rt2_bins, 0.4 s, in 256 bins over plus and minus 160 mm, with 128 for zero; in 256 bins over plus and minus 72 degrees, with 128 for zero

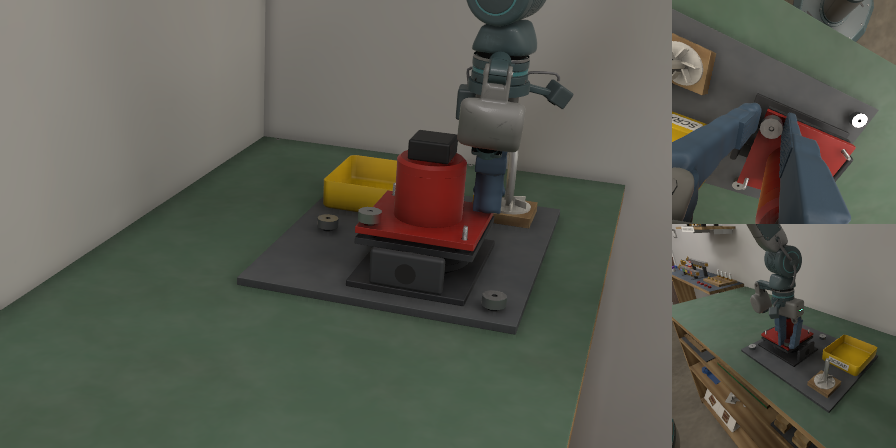R 535 46 87, 0 0 -100, -41 91 0, 30. Camera 40 1086 488, 53 -77 -36, -82 -58 4

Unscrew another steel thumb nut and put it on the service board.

0 126 121 128 128 128 195 254
